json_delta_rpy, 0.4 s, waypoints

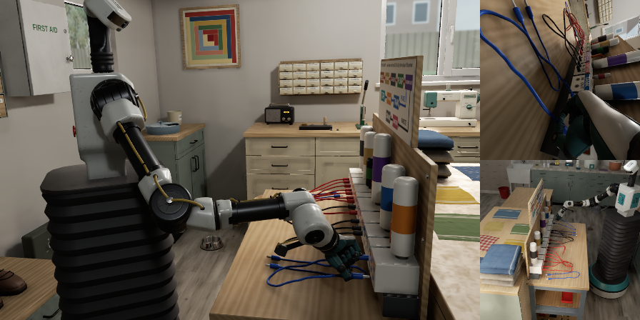R 527 -505 75, 43 -31 -85, 58 81 0, 0, tips 19 37 107, 19 50 108, 7 46 62, -10 44 56, -23 42 51. Base. Camera -15 -1289 593, 30 93 -22, 95 -32 -4

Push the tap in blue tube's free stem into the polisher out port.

{"arm": {"position": {"x": 11.5, "y": -6.8, "z": 0.3}, "rotation": {"roll": -0.1, "pitch": 0.2, "yaw": -0.2}, "thumb": {"thumb_x": 1.1, "thumb_y": 14.6, "thumb_z": -8.4}, "index": {"index_x": 3.0, "index_y": -13.0, "index_z": -9.3}, "middle": {"middle_x": 0.0, "middle_y": 0.0, "middle_z": 0.2}, "ring": {"ring_x": -0.1, "ring_y": 0.1, "ring_z": -0.1}, "little": {"little_x": 0.4, "little_y": 0.0, "little_z": 0.1}}, "base": {"forward": 0.2, "left": -0.1, "turn_left": 0.0}}
